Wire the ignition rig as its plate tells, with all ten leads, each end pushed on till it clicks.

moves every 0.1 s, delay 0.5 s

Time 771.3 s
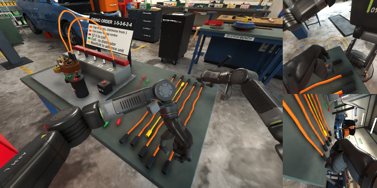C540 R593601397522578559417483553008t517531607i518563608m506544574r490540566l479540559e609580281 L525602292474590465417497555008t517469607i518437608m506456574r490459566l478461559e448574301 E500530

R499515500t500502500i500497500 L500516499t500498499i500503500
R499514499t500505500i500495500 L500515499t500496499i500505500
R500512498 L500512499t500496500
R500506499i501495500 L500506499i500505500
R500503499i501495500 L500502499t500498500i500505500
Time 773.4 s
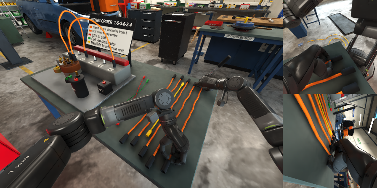C540 R592610398518578560418479552000t517538605i519555607m506544566r490541559l479541553e607584281 L525611292473590466417496555000t518463606i519447608m507456569r490460562l479460555e447578299 E500530

R485473479470497507500i503486491m500501500r499502500 L495473493524501481500m500499498r500499498
R483472474470499509500 L494470491525501481500l500499499
R479468469472502510500t502516491i503485490 L494464489526502481500r499499499
R478466464475505512500t502515491 L493459487526502481500r499499499
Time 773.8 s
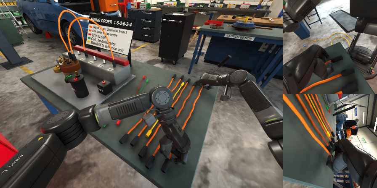C540 R591605396512587548417482554000t517538605i519555608m507544562r490542556l478542551e604576286 L525606291482596479416496554000t518463606i519447608m507456565r490459558l478460553e440575300 E500530

R478464461478507513500t502513493i503487492 L493456486526502482500
R478464460480509515500t502515491i503484490m500500501l500499501e517503491 L490456491524503483500r500499500
R477465460481510515500t503518489i504482488 L487460499521503485500
R477466461483512516500t504521487i505480486 L482466513517504487500t502485492i503514491
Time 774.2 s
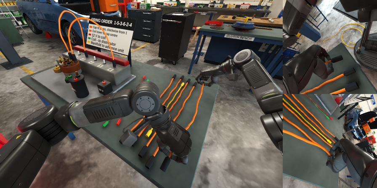C540 R585595386501600510417495556000t517537606i519554608m506545562r490543556l478543550e594559295 L524594290508599514416499554000t518464606i519447608m507455563r490458556l478458551e428570299 E500530

R476467463486516515500t504523484i505478483 L477473526513504490500t502486492
R477471467489521514500t504525482i506476480l501500500 L473480536509505492500
R477474470492527512500t504526481i506475479 L471483541507505494500t502487493i503513492
R477477472494532511500t505526481 L470484544506505494500
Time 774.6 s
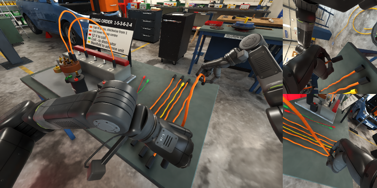C540 R575580370482596481424499565000t517537606i519554608m506546562r489543556l478542550e601560292 L521576287532583546418500557000t518463606i519447608m507455563r490457556l478458551e418565297 E500530

R476478473495534510500 L470484545506505494500
R476479474496535510500t505524483i506476481 L470484545507506494500
R475479474498535510500t504521486i505479484m500500499r500500499 L470484545507506495500t502485492i503514491
R475480474499535510500t503518489i504482487 L471484544507505495500e496503496
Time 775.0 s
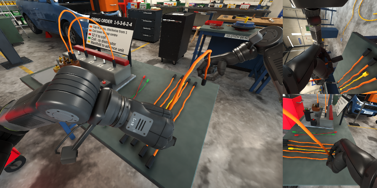C540 R564567355458586472443499582000t517538606i519554608m506546563r489543556l478542551e612568282 L511565299546568557422501562000t518463606i519447608m507455563r490457556l478458551e404568290 E500530

R475480473501535510500t503516491i504484490 L471484544507505495500t502483490i503516489e500501499
R475480474502535510500t503518489i504482488 L472485542507505495500e504500503
R476480475502534509500t504521486i505480485m500500501 L475486539506504495500t502486492i503514491e507499506
R479482479502529508500t504523484i505478482 L480489531504503496500t502483490i503516489e507497506
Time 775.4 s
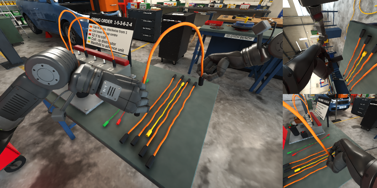C540 R553558346437578493488499599000t517538606i519554608m506546563r489543556l478542551e622570271 L499558318556558559427502568000t518463606i519447608m507455563r490457556l478458551e398572285 E500530

R483485483503524507500t505525482i506476480 L486491521503502498500t503480488i504518487
R489490488502516504500t505526481i506475479 L494495510502501499500t502484491i503515490m500500499r500499499
R495495493501508502500 L499497503t502487493i503513492
R500498497500503501500t505525482i506476480 L501499500
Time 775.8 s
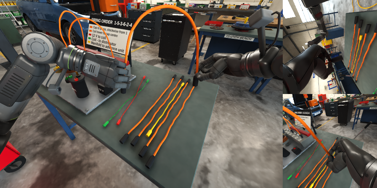C540 R543550336432568528537499593000t517537606i519554608m507546562r490543555l478542551e621566273 L487552336565549559432501574000t518463606i520447608m507455563r490457556l478458551e398572286 E500530

Rt504521486i505479484m500500499l500501499
Rt503517490i504483488m500500498r500501498 Lm500500501
Rt502513493i503486492r500501499 Lr500501500
Rm500500499
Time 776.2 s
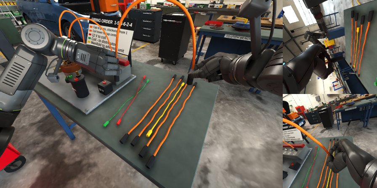C540 R537544331439562549562500578000t517538606i519554608m507546563r490543555l478542551e614562282 L481549344568544559435501576000t518463606i519447608m507455562r490456556l478458551e400571287 E500530

Rm500500501r500500501l501499501
R501499499
hold
R502499499i503486491 L502499498
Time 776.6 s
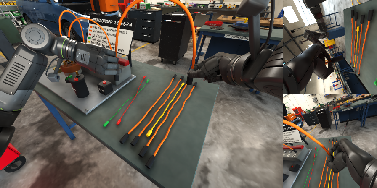C540 R536544331439561550564500577000t517537606i519554608m507546561r490544554l478543550e614561282 L481549344568544559434500575000t518463606i519447608m507455562r490456555l478458551e400571287 E500530

hold
hold
hold
hold
hold
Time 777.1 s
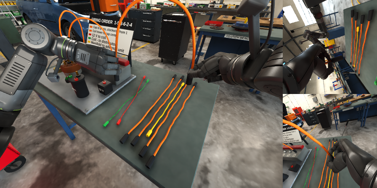C540 R536544331439561550563500577000t517537606i519554609m507546562r490544556l478542550e614561282 L481549344568544559434500575000t518463606i519447608m507455563r490457556l478458551e400571287 E500530

B500501499
B501503499
L501498499 B501504499
B501505499
B501506498
B501506497
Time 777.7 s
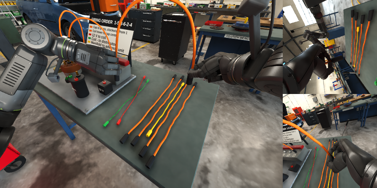C540 R537544331439561550563500577000t517537606i519554609m507546562r490544556l478542550e614561282 L482549344568544559434500575000t518463606i519447608m507455563r490457556l478458551e400571287 E500530

B501507497
B501507497
B502508497
B502509497
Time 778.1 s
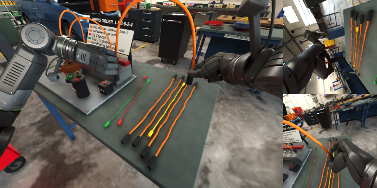C540 R537544331439561550563500577000t517537606i519554609m507546562r490544556l478542550e614561282 L482549344568544559434500575000t518463606i519447608m507455563r490457556l478458551e400571286 E500530

B502510496
B502510496
B502510496
L500500500 B502511496
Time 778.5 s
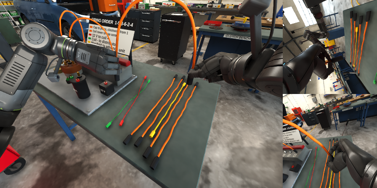C540 R537544331439561550563500577000t517537606i519554609m507546562r490544556l478542550e614561282 L482549344568544559434500575000t518463606i519447608m507455563r490457556l478458551e400571287 E500530

B502511496
B502511496
B502511496
B502511495
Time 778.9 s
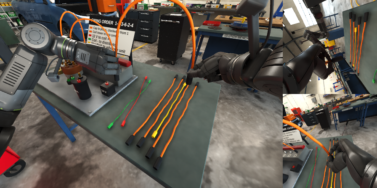C540 R536544332439561550563500577000t517537606i519554609m507546562r490544556l478542550e613562283 L481549345568544559434500575000t518463606i519447608m507455563r490457556l478458551e400571287 E500530

B502510496
B502510496
B502510496
B502509496
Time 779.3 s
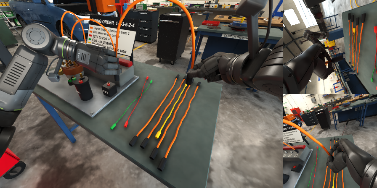C540 R536544332439561550563500577000t517537606i519554609m507546562r490544556l478542550e613562283 L481549345568544559434500575000t518463606i519447608m507455563r490457556l478458551e400571287 E500530

B502509497
B502508497
B502507497
B501506498
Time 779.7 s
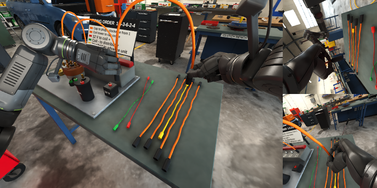C540 R536544332439561550563500577000t517537606i519554609m507546562r490544556l478542550e613562283 L481549345568544559434500575000t518463606i519447608m507455563r490457556l478458551e400571287 E500530

B501505498
B501505498
hold
B500503499
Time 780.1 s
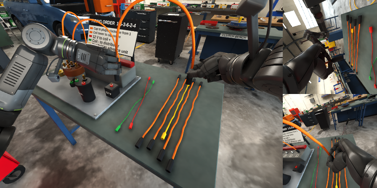C540 R536544332439561550564500577000t517537606i519554609m507546562r490544556l478542550e613562283 L481549345568544559434500575000t518463606i519447608m507455563r490457556l478458551e400571287 E500530

hold
hold
B501500500
B501502500
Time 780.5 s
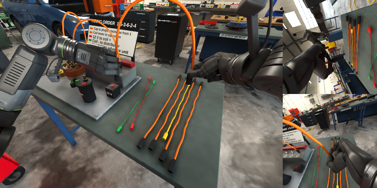C540 R536544332439561550563500577000t517537606i519554609m507546562r490544556l478542550e613562283 L481549345568544559434500575000t518463606i519447608m507455563r490457556l478458551e400571287 E500530

B501503499
B500504498
B501505498
B501506498
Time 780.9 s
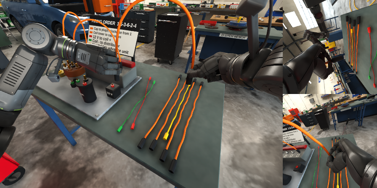C540 R536544332439561550564500577000t517537606i519554609m507546562r490544556l478542550e613562283 L481549345568544559434500575000t518463606i519447608m507455563r490457556l478458551e400571287 E500530

B501507498
B501507497
B502508497
B502509496
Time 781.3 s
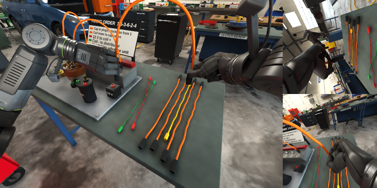C540 R536544332439561550563500577000t517537606i519554609m507546562r490544556l478542550e613562283 L481549345568544559434500575000t518463606i519447608m507455563r490457556l478458551e400571287 E500530

B502510496
B502510496
B502510496
B502510496
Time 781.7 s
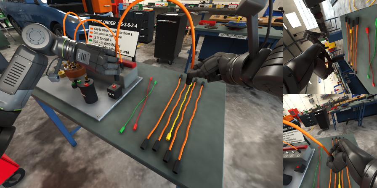C540 R536544332439561550563500577000t517537606i519554609m507546562r490544556l478542550e613562283 L481549345568544559434500575000t518463606i519447608m507455563r490457556l478458551e400571287 E500530

B503511496
B503511496
B502511496
B502511496
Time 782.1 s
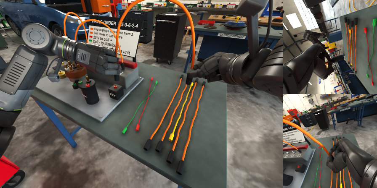C540 R536544332439561550563500577000t517537606i519554609m507546562r490544556l478542550e613562283 L481549345568544559434500575000t518463606i519447608m507455563r490457556l478458551e400571287 E500530

B502511496
B502510496
B502510496
B502509496
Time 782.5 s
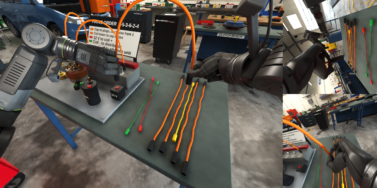C540 R536544332439561550563500577000t517537606i519554609m507546562r490544556l478542550e613562283 L481549345568544559434500575000t518463606i519447608m507455563r490457556l478458551e400571287 E500530

B502509496
B502508497
B501508497
B501506498
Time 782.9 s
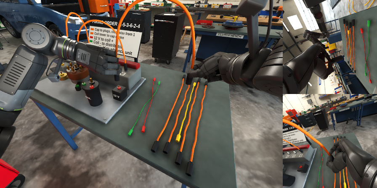C540 R536544332439561550563500577000t517537606i519554609m507546562r490544556l478542550e613562283 L481549345568544559434500575000t518463606i519447608m507455563r490457556l478458551e400571287 E500530

B501506498
B501505498
B501504498
hold
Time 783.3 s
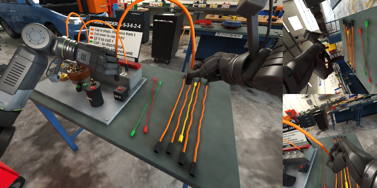C540 R536544332439561550563500577000t517537606i519554609m507546562r490544556l478542550e613562283 L481549345568544559434500575000t518463606i519447608m507455563r490457556l478458551e400571287 E500530

hold
B500501500
hold
B500502499
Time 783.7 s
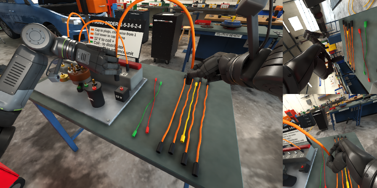C540 R536544332439561550563500577000t517537606i519554609m507546562r490544556l478542550e613562283 L481549345568544559434500575000t518463606i519447608m507455563r490457556l478458551e400571287 E500530

B500503499
B501504498
B501505498
B501505498
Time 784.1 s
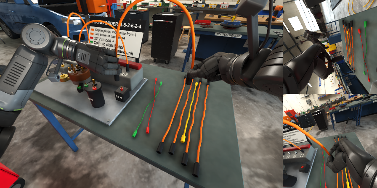C540 R536544332439561550563500577000t517537606i519554609m507546562r490544556l478542550e613562283 L481549345568544559434500575000t518463606i519447608m507455563r490457556l478458551e399571287 E500530

B501506498
B502507497
B502509497
B502509497
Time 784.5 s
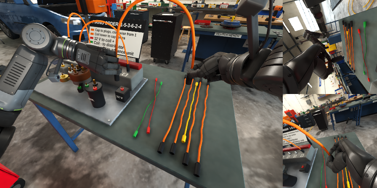C540 R536544332439561550563500577000t517537606i519554609m507546562r490544556l478542550e613562283 L481549345568544559434500575000t518463606i519447608m507455563r490457556l478458551e400571287 E500530

B502509497
B502510496
B502511496
B502511496
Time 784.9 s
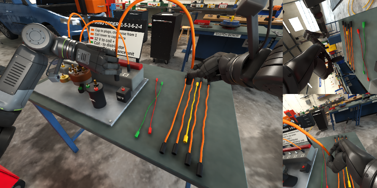C540 R536544332439561550563500577000t517537606i519554609m507546562r490544556l478542550e613562283 L481549345568544559434500575000t518463606i519447608m507455563r490457556l478458551e399571287 E500530

B502511496
B502511495
B502511495
B503511496
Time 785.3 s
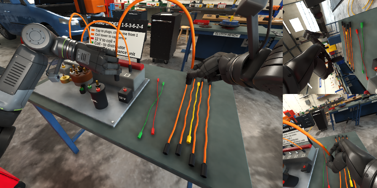C540 R536544332439561550563500577000t517537606i519554609m507546562r490544556l478542550e613562283 L481549345568544559434500575000t518463606i519447608m507455563r490457556l478458551e400571287 E500530

B503510496
B502510496
B502510496
B502510497
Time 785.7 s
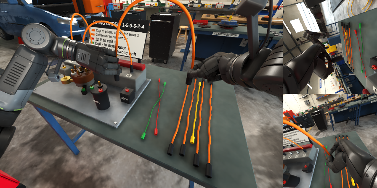C540 R536544332439561550563500577000t517537606i519554609m507546562r490544556l478542550e613562283 L481549345568544559434500575000t518463606i519447608m507455563r490457556l478458551e400571287 E500530

B502509497
B501508497
B501507497
B501506497
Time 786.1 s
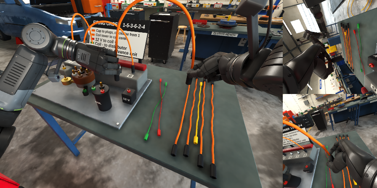C540 R536544332439561550563500577000t517537606i519554609m507546562r490544556l478542550e613562283 L481549345568544559434500575000t518463606i519447608m507455563r490457556l478458551e400571287 E500530

B501506497
B501505498
B501504499
B501503499
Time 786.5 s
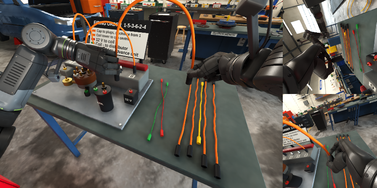C540 R536544332439561550564500577000t517537606i519554609m507546562r490544556l478542550e613562283 L481549345568544559434500575000t518463606i519447608m507455563r490457556l478458551e400571287 E500530

hold
hold
hold
B500501500
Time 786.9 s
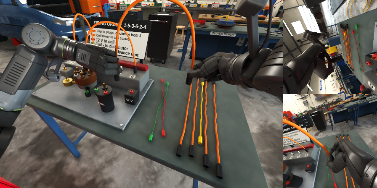C540 R536544332439561550563500577000t517537606i519554609m507546562r490544556l478542550e613562283 L481549345568544559434500575000t518463606i519447608m507455563r490457556l478458551e400571287 E500530

B500503499
B501504498
B501505498
B501505498
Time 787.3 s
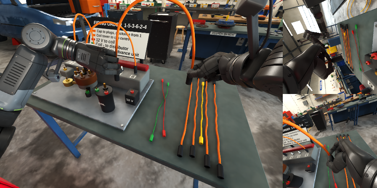C540 R536544332439561550564500577000t517537606i519554609m507546562r490544556l478542550e613562283 L481549345568544559434500575000t518463606i519447608m507455563r490457556l478458551e400571287 E500530

B501506498
B502507497
B502509497
B502509497
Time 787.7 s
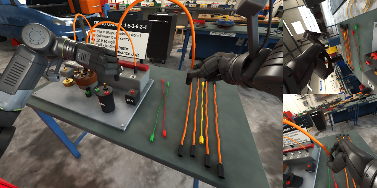C540 R536544332439561550563500577000t517537606i519554609m507546562r490544556l478542550e613562283 L481549345568544559434500575000t518463606i519447608m507455563r490457556l478458551e400571287 E500530

B502509497
B502510496
B502511496
B502511496
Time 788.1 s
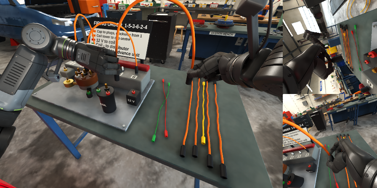C540 R536544332439561550563500577000t517537606i519554609m507546562r490544556l478542550e613562283 L481549345568544559434500575000t518463606i519447608m507455563r490457556l478458551e399571287 E500530

B502510496
B502510495
B502511496
B502511496
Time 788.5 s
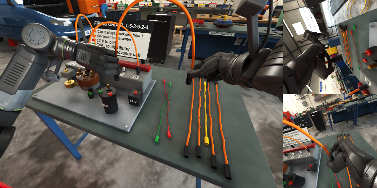C540 R536544332439561550563500577000t517537606i519554609m507546562r490544556l478542550e613562283 L481549345568544559434500575000t518463606i519447608m507455563r490457556l478458551e399571287 E500530

B502511496
B502511496
B502510496
B502509496
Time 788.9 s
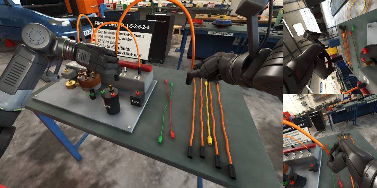C540 R536544332439561550564500577000t517537606i519554609m507546562r490544556l478542550e613562283 L481549345568544559434500575000t518463606i519447608m507455563r490457556l478458551e399571287 E500530

B502509496
B502509497
B502508497
B502507498
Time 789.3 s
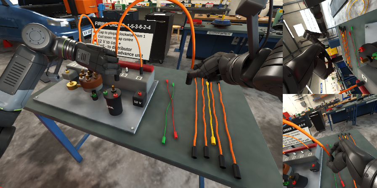C540 R536544332439561550563500577000t517537606i519554609m507546562r490544556l478542550e613562283 L481549345568544559434500575000t518463606i519447608m507455563r490457556l478458551e400571287 E500530

B501506498
B501505498
B501504498
hold
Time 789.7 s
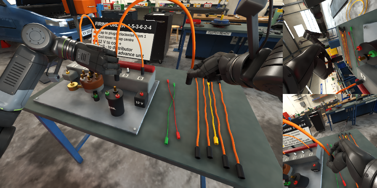C540 R536544332439561550563500577000t517537606i519554609m507546562r490544556l478542550e613562283 L481549345568544559434500575000t518463606i519447608m507455563r490457556l478458551e400571287 E500530

B500502499
hold
hold
B500501500
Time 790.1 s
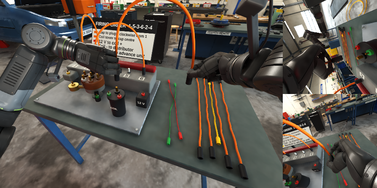C540 R536544332439561550564500577000t517537606i519554609m507546562r490544556l478542550e613562283 L481549345568544559434500575000t518463606i519447608m507455563r490457556l478458551e400571287 E500530

B501502499
B501503499
B501504498
B501505498
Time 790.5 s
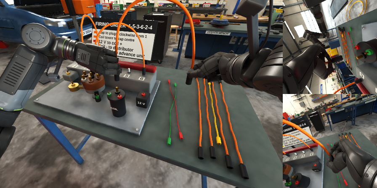C540 R536544332439561550563500577000t517537606i519554609m507546562r490544556l478542550e613562283 L481549345568544559434500575000t518463606i519447608m507455563r490457556l478458551e400571287 E500530

B501507498
B501507498
B502508497
B502509496
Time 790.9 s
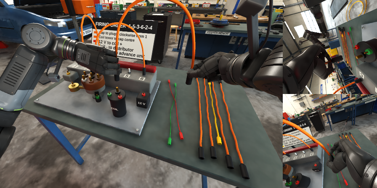C540 R536544332439561550563500577000t517537606i519554609m507546562r490544556l478542550e613562283 L481549345568544559434500575000t518463606i519447608m507455563r490457556l478458551e400571287 E500530

B502510496
B502509496
B502510496
B502510496
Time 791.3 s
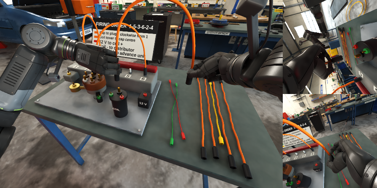C540 R536544332439561550563500577000t517537606i519554609m507546562r490544556l478542550e613562283 L481549345568544559434500575000t518463606i519447608m507455563r490457556l478458551e400571288 E500530

B502511496
B502511496
B502511496
B502511496
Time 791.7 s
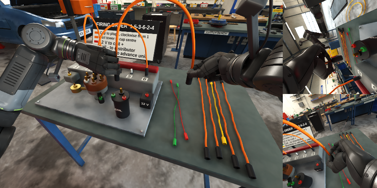C540 R536544332439561550564500577000t517537606i519554609m507546562r490544556l478542550e613562283 L481549345568544559434500575000t518463606i519447608m507455563r490457556l478458551e400571287 E500530

B502511496
B502510496
B502510496
B502510496
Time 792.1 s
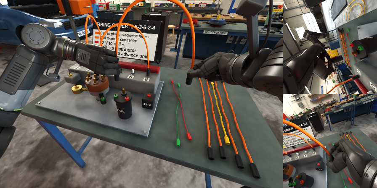C540 R536544332439561550563500577000t517537606i519554609m507546562r490544556l478542550e613562283 L481549345568544559434500575000t518463606i519447608m507455563r490457556l478458551e400571287 E500530

B502509496
B502508497
B502508497
B502507497
